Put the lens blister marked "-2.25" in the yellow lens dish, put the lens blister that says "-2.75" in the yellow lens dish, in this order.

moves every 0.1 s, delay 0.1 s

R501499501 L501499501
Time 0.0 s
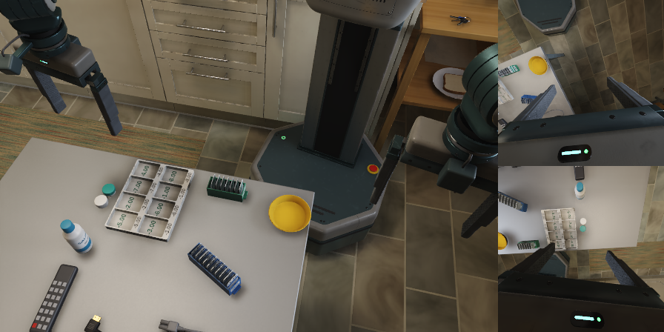C555 R417647377500600500410500543128e406590461 L562640319500600500590500457128e645584338

R501501501 L501501501
R501506501e501508497 L501507501e498508499
R501515501e501516497 L501515501e498516499
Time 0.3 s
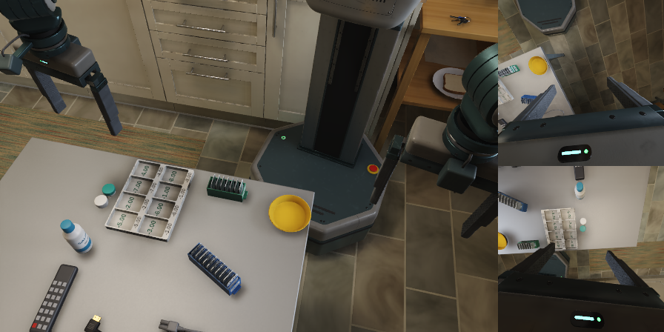C555 R417648377500600500410500543128e406590461 L562640319500600500590500457128e645584338

R501524501e501523497 L501524501e498524499
R500528501e501527497 L500528501e498528499
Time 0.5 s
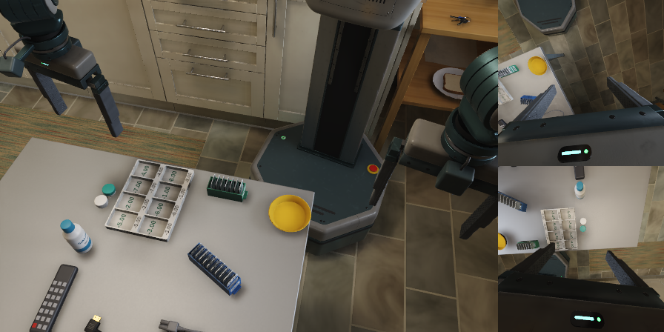C555 R417650377500600500410500543128e406594461 L563643319500600500590500457128e645588338

R500528501e501528497 L500528501e498528499
R500524501e501526497 L500525501e498526499
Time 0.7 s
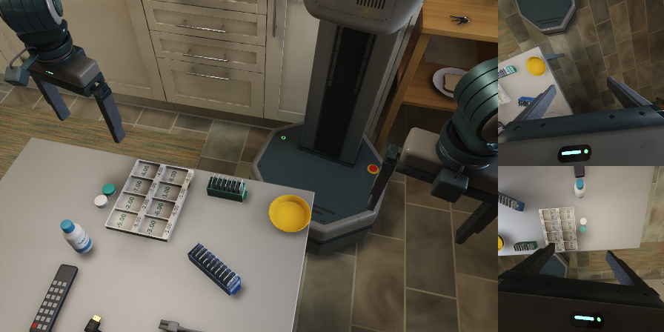C555 R417655377500600500410500543128e406598461 L562648319500600500590500457128e645592338

R501522501e501524497 L501522501e498524499
R501519501e501522497 L501520501e497523499
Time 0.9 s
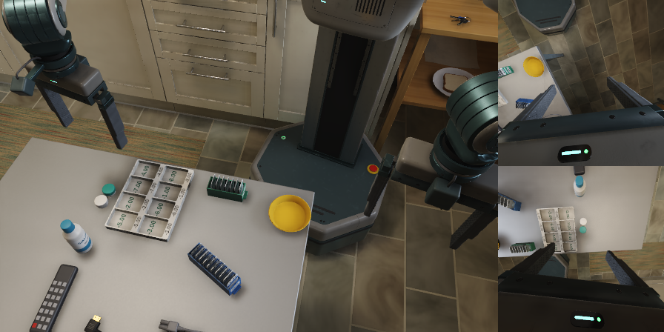C555 R417659377500600500410500543128e406601461 L562651319500600500590500457128e645594338

R501521501e501523497 L501521501e498523500
R501523501e501526497 L501524501e498526500
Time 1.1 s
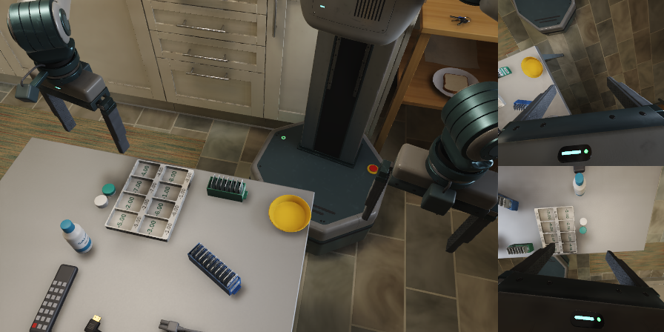C555 R417662377500600500410500543128e406604461 L562655319500600500590500457128e645598338

R501527501e501529497 L501527501e497528500
R501528501e501530497 L501528501e498531499
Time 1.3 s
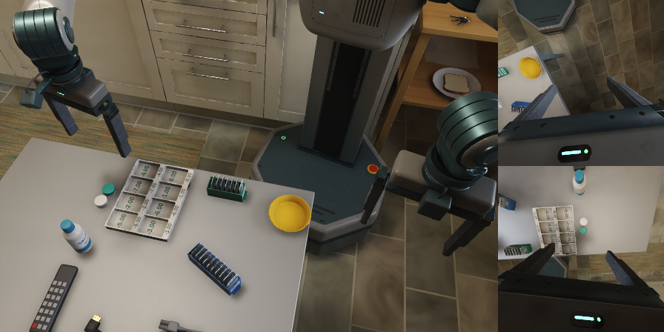C555 R417666377500600500410500543128e406608461 L562659319500600500590500457128e645602338

R501526501e501528497 L500526500e498528499
R501522501e501525497 L500522501e498525499
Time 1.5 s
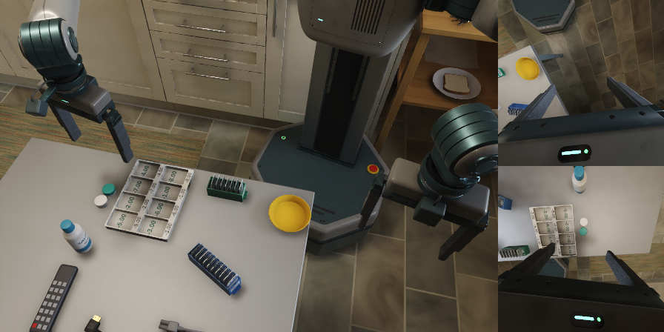C555 R417671377500600500410500543128e406613461 L562664319500600500590500457128e645606338

R501516501e501521497 L501516501e497521500
L501509501
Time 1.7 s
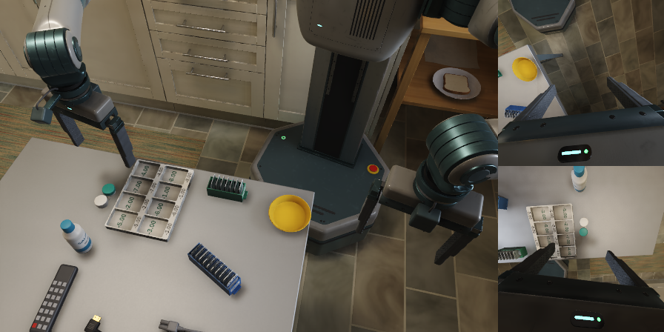C555 R417676377500600500410500543128e406619461 L562668319500600500590500457128e645612338

hold
hold
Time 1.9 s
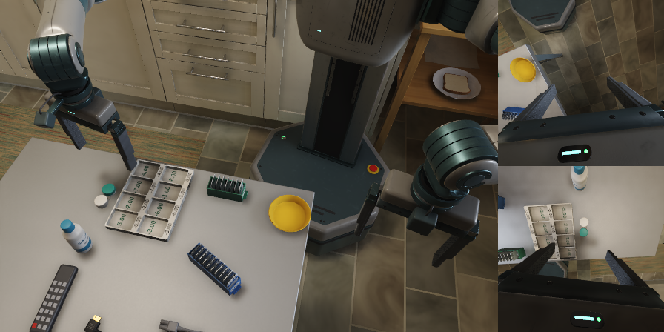C555 R417677377500600500410500543128e406620461 L562670319500600500590500457128e645614338

hold
L493501500503497501494
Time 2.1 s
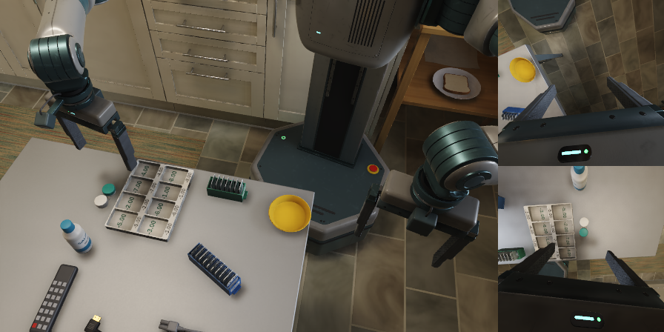C555 R417677377500600500410500543128e406620461 L562670319500600500590500457128e645614338

L484501499506493502487
R500500500 L474502498511488502500
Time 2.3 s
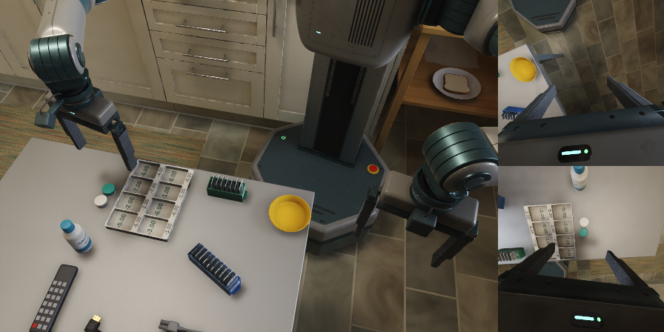C555 R417677377500600500410500543128e406620461 L561670319499600503591502460115e643614338

L467502497513485503494
L462503497515483503500
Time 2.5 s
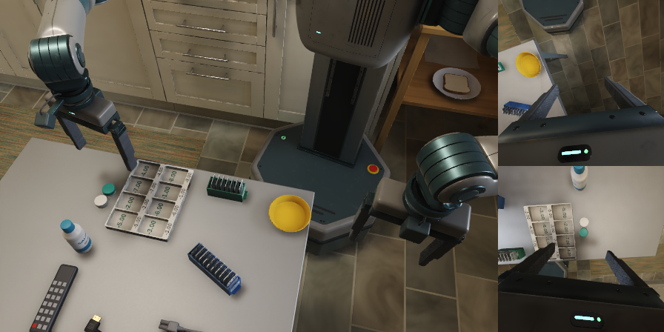C555 R417677377500600500410500543128e406620461 L556671318498599510594505467109e638615336

L460503497516482504494
L460503497516482504500
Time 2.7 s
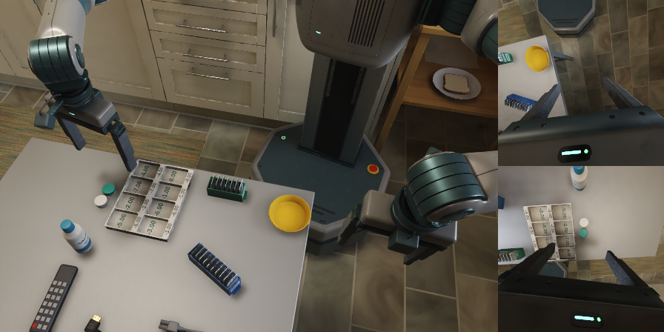C555 R417677377500600500410500543128e406620461 L549671318495598518597509477103e632616335

L460503497516482504494
L460504496516482504500
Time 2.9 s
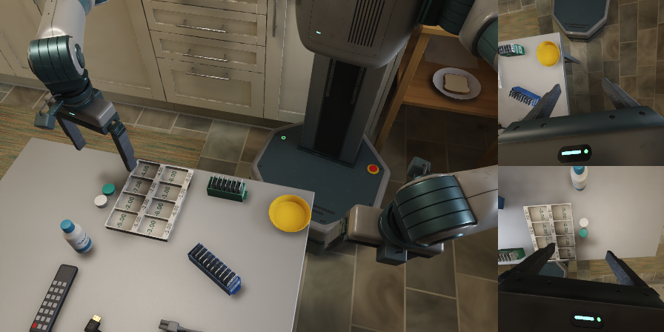C555 R417677377500600500410500543128e406620461 L544672317492596525598512486097e629617335

L460504496516482504493
L461504496516482504500
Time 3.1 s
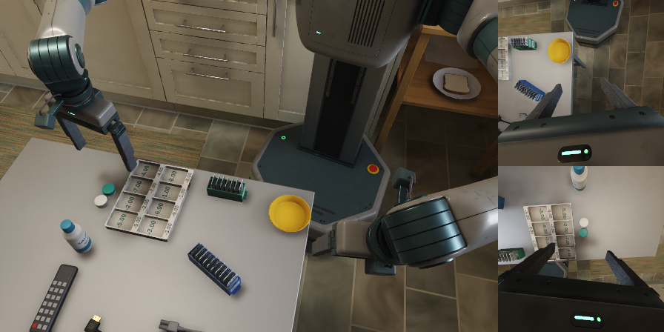C555 R417677377500600500410500543128e406620461 L536673317486593535599515500090e620621334

L461504496516482504494
L461505496516482504500
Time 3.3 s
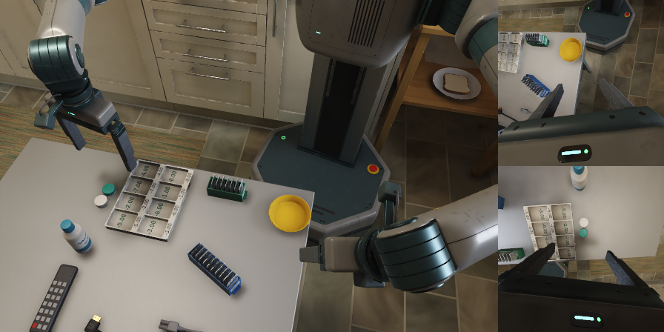C555 R416677377500600500410500543128e406620461 L529673316480589541598516511084e614623334

L461505495515482504494
L461505495515481504500
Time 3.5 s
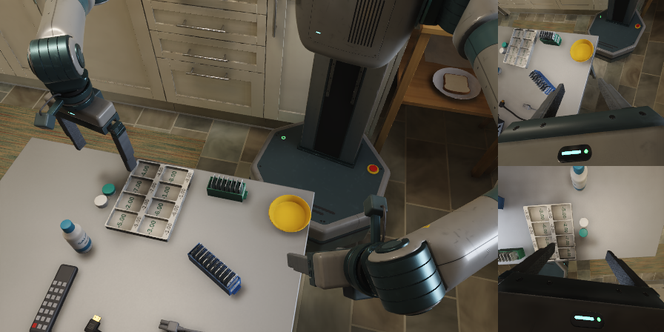C555 R416677377500600500410500543128e406620461 L524674315476586546597516520078e611624334

L461505494516481504493
L462506495516481504500
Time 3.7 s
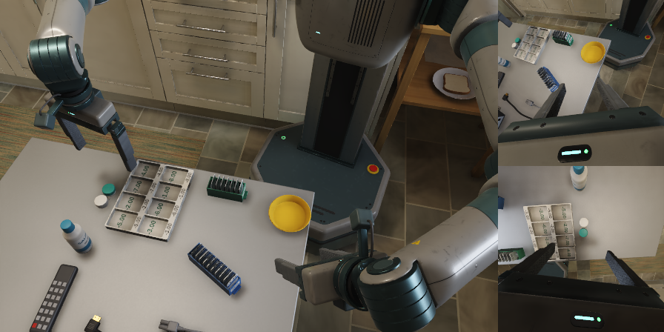C555 R416677377500600500410500543128e406620461 L516675314468579551593516534071e603628335

L462507495516482504494
L462507495516482504500
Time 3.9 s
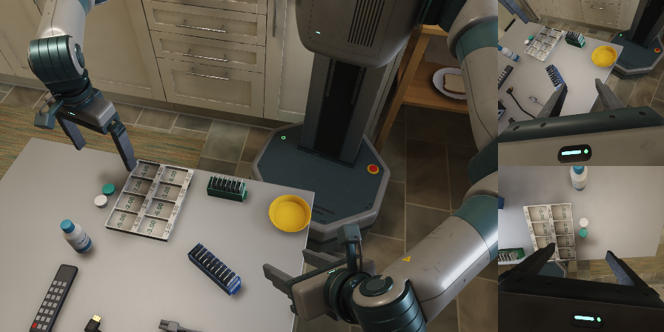C555 R416677377500600500410500543128e406620461 L510676313461574555588513545065e598631335

L462508495516482504494
L462509495516481504500
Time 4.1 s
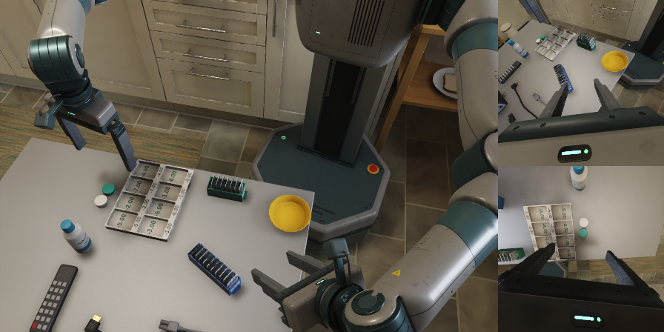C555 R416677377500600500410500543128e406620461 L505677313456569557585511552059e595632336

L464510495515482504493
L469509495514484503500
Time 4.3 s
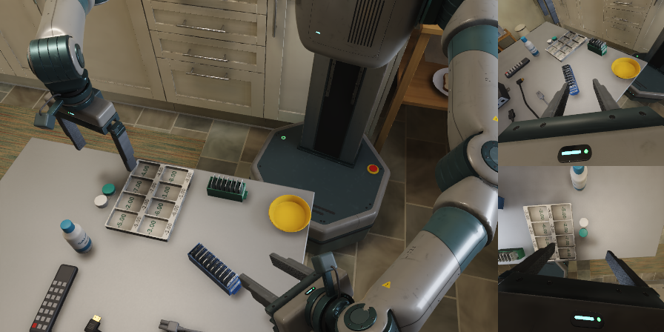C555 R416677377500600500410500543128e406620461 L498679312449563558579507562052e590635337

L474507496511486503494
L482505498508490502500
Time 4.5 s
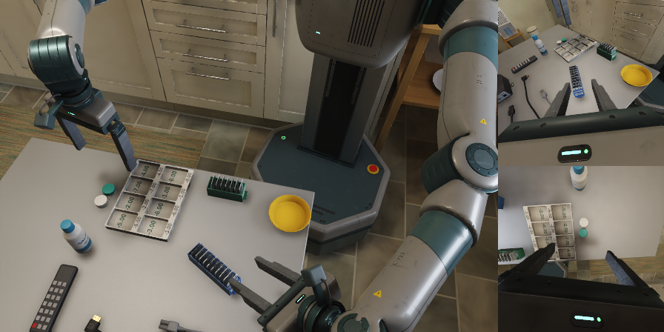C555 R416677377500600500410500543128e406620461 L493681311442558558573503569046e586638339

L490503499505494502500
L496501501
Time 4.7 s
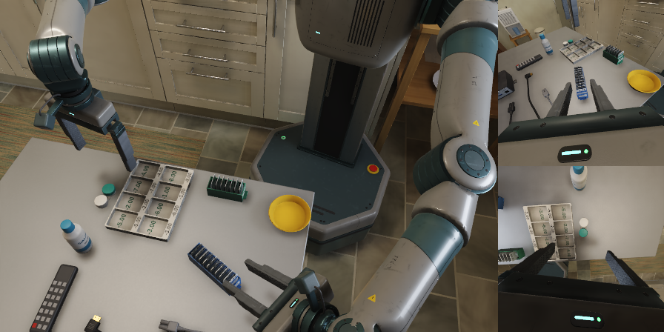C555 R416677377500600500410500543128e406620461 L489682310438554557568500573046e582640340

L499500502501498501500
L501499502500499500500
